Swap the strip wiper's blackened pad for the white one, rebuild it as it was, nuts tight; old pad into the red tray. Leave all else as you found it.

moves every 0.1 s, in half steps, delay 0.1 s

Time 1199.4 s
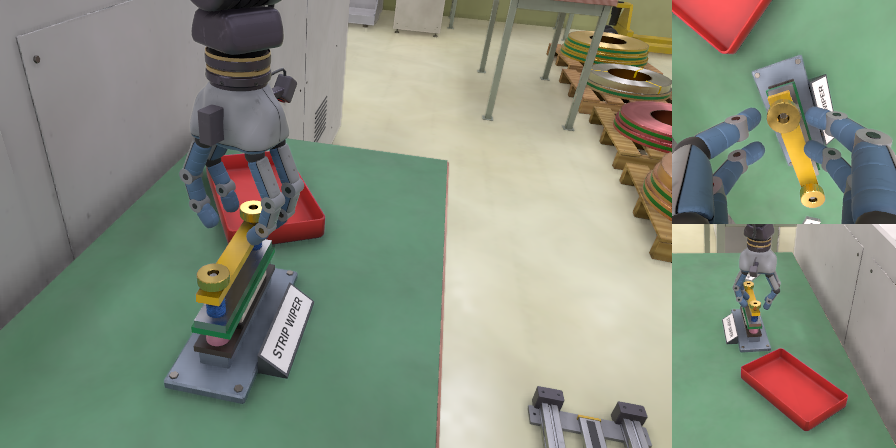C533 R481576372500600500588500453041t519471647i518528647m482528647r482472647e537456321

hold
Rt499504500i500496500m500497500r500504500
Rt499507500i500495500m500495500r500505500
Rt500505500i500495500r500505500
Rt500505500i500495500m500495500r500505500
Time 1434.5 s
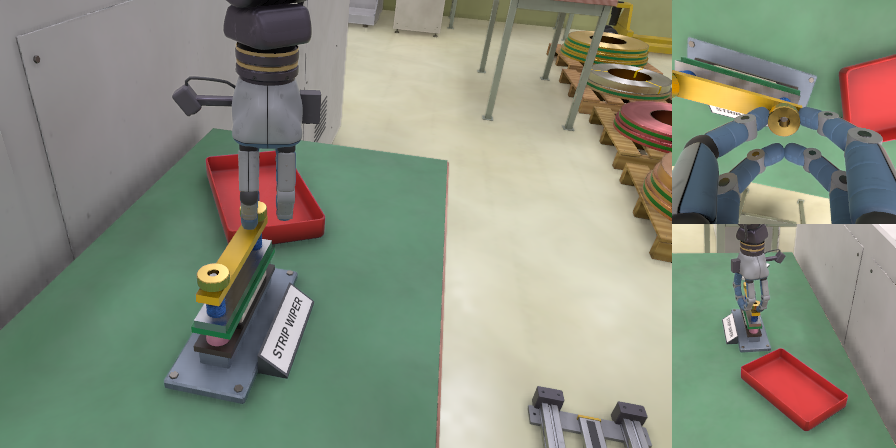C533 R487576377500600500468500595024t520480646i518520646m482507642r482493642e540456324

R489500513500382500500i501487496m500502501r500498501
R489500513502380500500t499507498i501489496m500503501r500497501
R485500508502380502500t499506498i501489497
R485500508502380500500i501489497
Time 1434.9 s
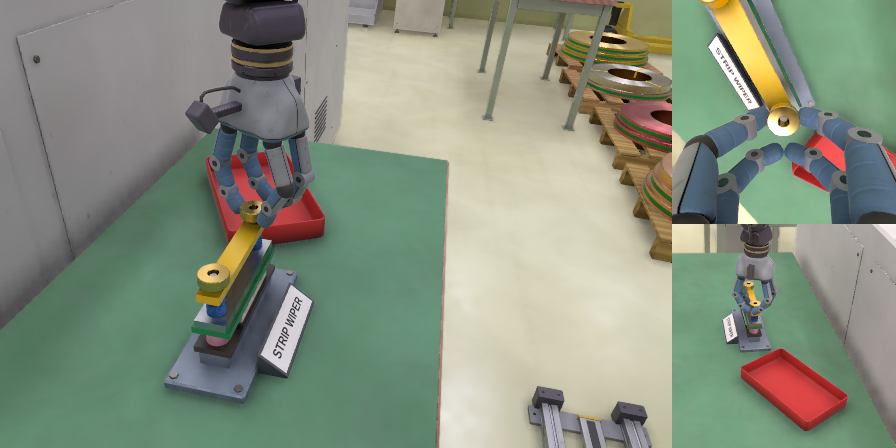C533 R485576379500600500409500540024t520480646i518520646m482509643r482490643e538457325

R482500504500380500500i502489496
R482500500500380500500t499505498i502491497m500503501r500497501
R482498498502382502500t499507498i502490497m500501500r500499500
R483500492502382500500i502490497
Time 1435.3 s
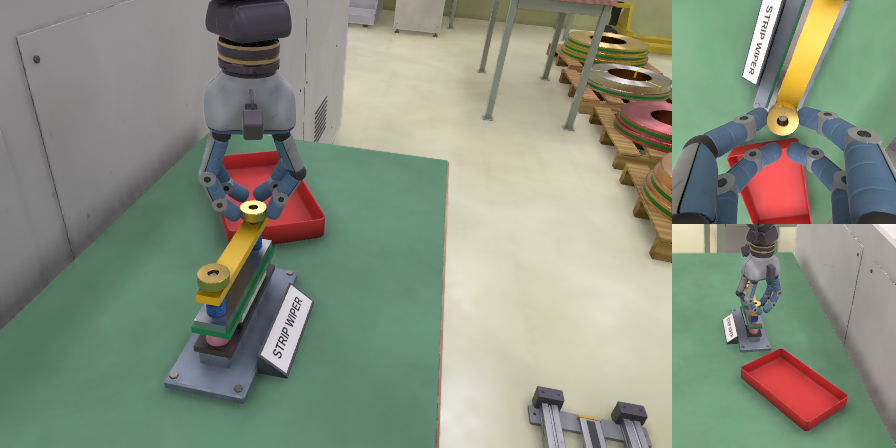C533 R482576380500600500408500460025t519479647i518520646m482511644r482489644e536458326

R486498487502382500500t499510497i502487496m500496499r500504499
R488500485500380500500t499509497i502489496m500498499r500502499
R492498485500380502500t499508498i502490497m500500501r500500501
R490500485500382502500t499508497i502490496m500501500r500499500
